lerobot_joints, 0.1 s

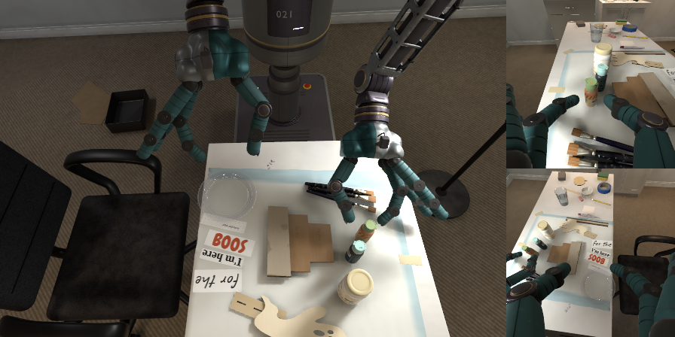R joints 21 39 23 123 38 -31 26, 778 -169 279, 66 8 -74, 11 -99 -1, 90, tips 0 -61 232, 37 165 206, 0 58 235, -37 165 206. L joints 13 70 0 108 -6 -58 67, 849 174 70, 86 -7 -50, -8 -100 0, 55, tips 0 45 231, 37 -163 208, 0 -38 233, -37 -163 208. Torso joints 181. Camera 1168 -69 808, -53 -6 -84, -2 100 -6
{"right_j1.pos": 20.8, "right_j2.pos": 38.6, "right_j3.pos": 22.7, "right_j4.pos": 123.3, "right_j5.pos": 38.2, "right_j6.pos": -30.7, "right_j7.pos": 25.9, "right_grip.pos": 45, "right_thumb_x.pos": 0.0, "right_thumb_y.pos": -60.6, "right_thumb_z.pos": 231.8, "right_index_x.pos": 36.8, "right_index_y.pos": 164.5, "right_index_z.pos": 206.2, "right_middle_x.pos": 0.0, "right_middle_y.pos": 57.7, "right_middle_z.pos": 234.6, "right_ring_x.pos": -36.8, "right_ring_y.pos": 164.5, "right_ring_z.pos": 206.2, "left_j1.pos": 13.0, "left_j2.pos": 69.8, "left_j3.pos": 0.2, "left_j4.pos": 107.5, "left_j5.pos": -6.2, "left_j6.pos": -58.0, "left_j7.pos": 67.1, "left_grip.pos": 27, "left_thumb_x.pos": 0.0, "left_thumb_y.pos": 44.9, "left_thumb_z.pos": 231.5, "left_index_x.pos": 36.8, "left_index_y.pos": -162.9, "left_index_z.pos": 207.8, "left_middle_x.pos": 0.0, "left_middle_y.pos": -38.2, "left_middle_z.pos": 233.4, "left_ring_x.pos": -36.8, "left_ring_y.pos": -162.9, "left_ring_z.pos": 207.8, "t1.pos": 180.7}

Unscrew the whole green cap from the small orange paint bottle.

{"right_j1.pos": 20.8, "right_j2.pos": 38.7, "right_j3.pos": 22.7, "right_j4.pos": 123.3, "right_j5.pos": 38.2, "right_j6.pos": -30.7, "right_j7.pos": 25.9, "right_grip.pos": 44, "right_thumb_x.pos": 0.0, "right_thumb_y.pos": -60.2, "right_thumb_z.pos": 231.8, "right_index_x.pos": 36.9, "right_index_y.pos": 164.9, "right_index_z.pos": 206.6, "right_middle_x.pos": 0.0, "right_middle_y.pos": 58.1, "right_middle_z.pos": 235.0, "right_ring_x.pos": -36.9, "right_ring_y.pos": 164.9, "right_ring_z.pos": 206.6, "left_j1.pos": 12.6, "left_j2.pos": 71.4, "left_j3.pos": 0.3, "left_j4.pos": 103.7, "left_j5.pos": -5.7, "left_j6.pos": -55.5, "left_j7.pos": 67.1, "left_grip.pos": 24, "left_thumb_x.pos": 0.0, "left_thumb_y.pos": 38.9, "left_thumb_z.pos": 231.5, "left_index_x.pos": 36.9, "left_index_y.pos": -164.1, "left_index_z.pos": 207.3, "left_middle_x.pos": 0.0, "left_middle_y.pos": -35.2, "left_middle_z.pos": 234.4, "left_ring_x.pos": -36.9, "left_ring_y.pos": -164.1, "left_ring_z.pos": 207.3, "t1.pos": 180.9}
